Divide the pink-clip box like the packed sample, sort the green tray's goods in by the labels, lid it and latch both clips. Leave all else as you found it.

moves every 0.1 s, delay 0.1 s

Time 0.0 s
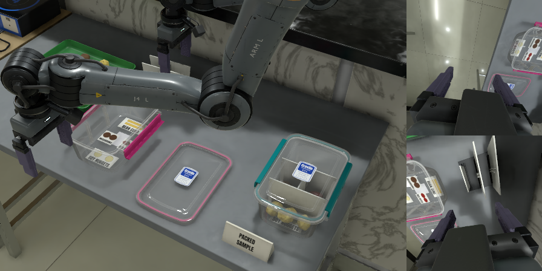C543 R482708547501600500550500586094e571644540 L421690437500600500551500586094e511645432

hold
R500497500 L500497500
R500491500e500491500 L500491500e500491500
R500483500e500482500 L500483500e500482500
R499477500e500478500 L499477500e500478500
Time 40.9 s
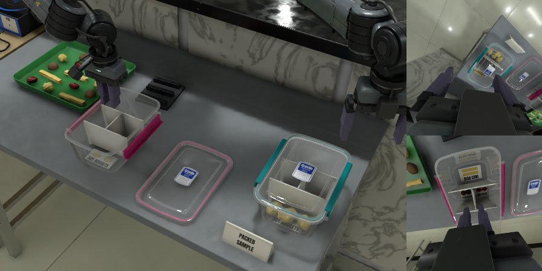C543 R441708504500600499588500452020e373617540 L584672435500600500400500508094e549626518

hold
hold
hold
B500500501
B502497508
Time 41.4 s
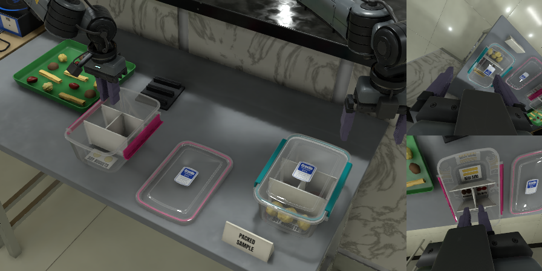C543 R441706504500600499588500452020e374618540 L584672435500600500400500508094e549626518

B505492522
B509486539
B513482552
B516479561
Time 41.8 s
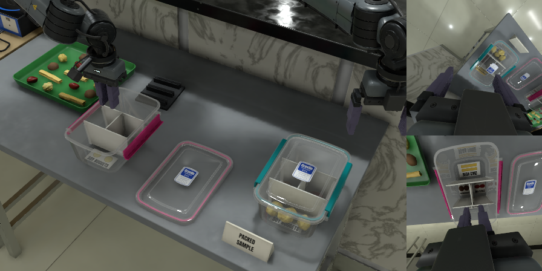C543 R441706499500600499592500460020e371618532 L589672442500600500400500499094e548626521

B517477567
B517476569
B516477566
B514480559
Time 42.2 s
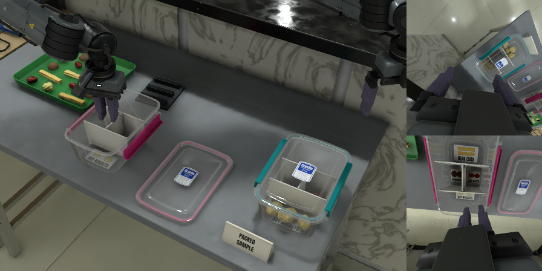C543 R443706485500600499598500479020e368618504 L599672460500600500402500479094e543626529

B512483549
B509488535
B505493520
hold
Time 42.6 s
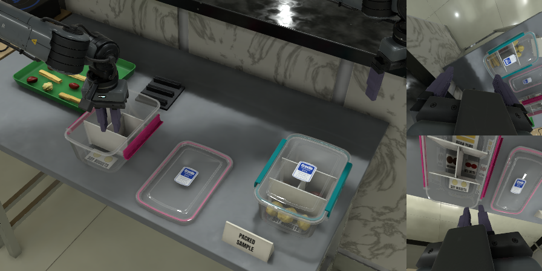C543 R446706477500600499600500493020e369618483 L604672472500600500406500466094e538626534

hold
hold
hold
hold
R496500506500505500500
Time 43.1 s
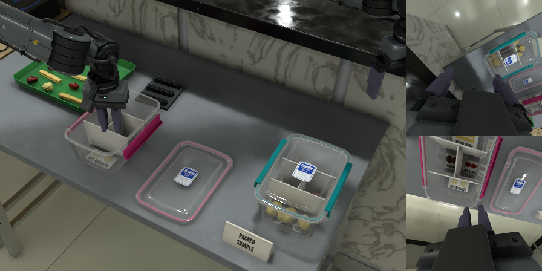C543 R446706477500600499600500493020e370618481 L604672473500600500406500466094e538626534

R491501515500512500504
R484502528500521500500
R478503538500529500507
R473504545500535500500
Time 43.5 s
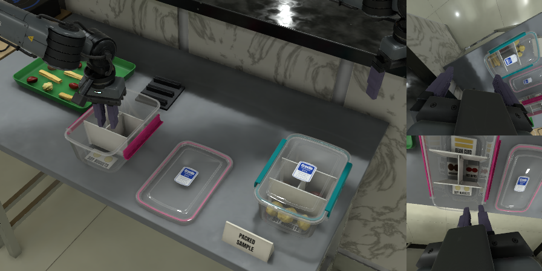C543 R442707483500600499597500475020e365617486 L604672473500600500406500466094e538626534

R472505547500537500509
R471506547500538500500
R471507547500538499500
R472508547500538499500
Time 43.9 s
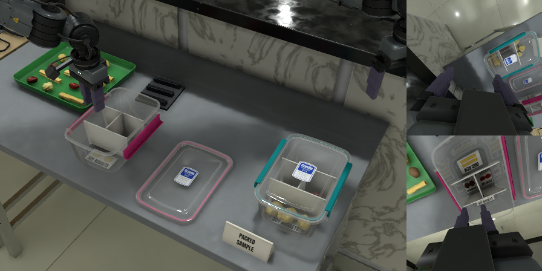C543 R430709504499600500569500428030e352610494 L604672473500600500406500466094e538626534

R472509547500538500503
R472511547500538500500
R472513546499537500500
R473515545499537500500
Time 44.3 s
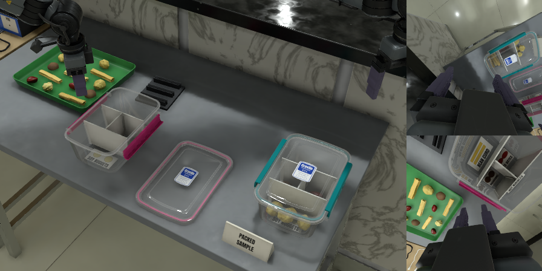C543 R417713525500600501518501402033e346607503 L604672473500600500406500466094e538626534

R474518544500536500500
R477524537500530500500
R483528529500523500500
R491525516500513500500
